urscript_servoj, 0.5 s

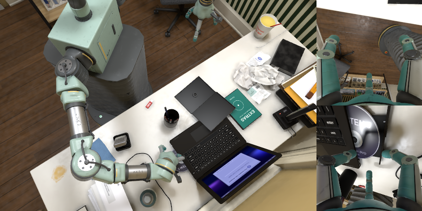R joints 99 61 -119 84 -83 71 -29, 510 -378 31, 4 33 -94, -92 -34 -16, 68, tips 0 -42 144, 36 21 144, -37 21 145. L joints 105 47 -86 106 -121 126 -75, 465 245 233, 0 0 -100, 0 -100 0, 142, tips 0 82 147, 71 -41 147, -71 -41 147. Torso joints 252. Base. Camera 490 -482 1065, -10 31 -95, 95 30 -1
servoj([1.7243, 1.0590, -2.0842, 1.4689, -1.4513, 1.2433, -0.5058]) # right
rq_move(133) # right
set_thumb([0.000, -0.042, 0.144]) # right
set_index([0.036, 0.021, 0.144]) # right
set_middle([-0.037, 0.021, 0.145]) # right
servoj([1.8388, 0.8283, -1.5088, 1.8437, -2.1057, 2.2071, -1.3058]) # left
rq_move(0) # left
set_thumb([0.000, 0.082, 0.147]) # left
set_index([0.071, -0.041, 0.147]) # left
set_middle([-0.071, -0.041, 0.147]) # left
set_torso([0.252])
set_base([0.000, 0.000, 0.0000])

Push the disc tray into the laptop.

servoj([1.6843, 0.9286, -2.0478, 1.4005, -1.4320, 1.2172, -0.4342]) # right
rq_move(132) # right
set_index([0.037, 0.021, 0.145]) # right
servoj([1.8390, 0.8291, -1.5081, 1.8452, -2.1053, 2.2074, -1.3049]) # left
set_base([0.000, 0.000, 0.0003])
